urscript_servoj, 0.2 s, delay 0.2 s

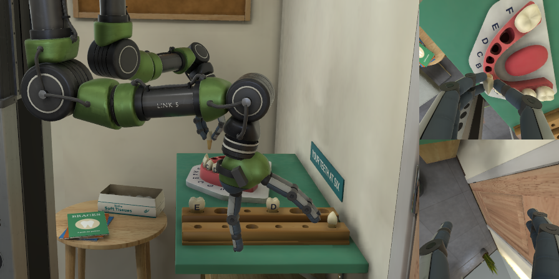R joints 6 -4 101 0 -107 0, 488 -264 169, 50 -5 -87, 86 -9 50, 126, tips 0 -75 146, 12 74 147, -12 74 147. L joints 63 -8 98 40 -93 88, 293 479 133, -1 0 -100, 86 -51 -1, 10, tips 0 15 145, 12 -12 146, -12 -13 147. Torso joints 845. Base. Camera 473 -1195 581, -10 96 -27, 99 11 2
servoj([0.1055, -0.0627, 1.7658, -0.0023, -1.8757, -0.0063]) # right
rq_move(0) # right
set_thumb([0.000, -0.075, 0.146]) # right
set_index([0.012, 0.074, 0.147]) # right
set_middle([-0.012, 0.074, 0.147]) # right
servoj([1.0941, -0.1341, 1.7175, 0.6926, -1.6171, 1.5331]) # left
rq_move(234) # left
set_thumb([0.000, 0.015, 0.145]) # left
set_index([0.012, -0.012, 0.146]) # left
set_middle([-0.012, -0.013, 0.147]) # left
set_torso([0.845])
set_base([0.000, 0.000, 0.0000])

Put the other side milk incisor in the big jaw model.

servoj([1.1069, -0.1058, 1.5902, 0.7012, -1.5886, 1.4258]) # left
rq_move(255) # left
set_thumb([0.000, 0.009, 0.143]) # left
set_index([0.012, -0.008, 0.145]) # left
set_middle([-0.012, -0.009, 0.145]) # left
set_base([0.000, 0.000, -0.0002])
